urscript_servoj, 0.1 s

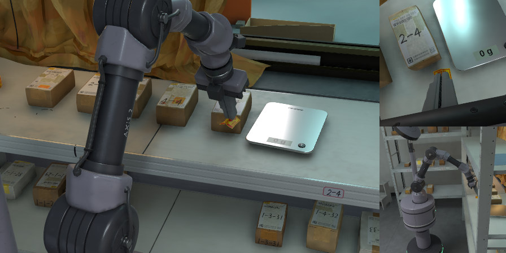R joints 10 23 99 -12 38 -5, 588 -99 96, 42 -9 -90, -22 -98 0, 1. Torso joints 28. Camera -587 -349 765, 83 25 -51, 28 -96 -2
servoj([0.1663, 0.4035, 1.7329, -0.2047, 0.6573, -0.0880])
rq_move(252)
set_torso([0.028])

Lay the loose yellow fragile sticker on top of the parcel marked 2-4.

servoj([0.1665, 0.3981, 1.7263, -0.2001, 0.6665, -0.1079])
rq_move(255)
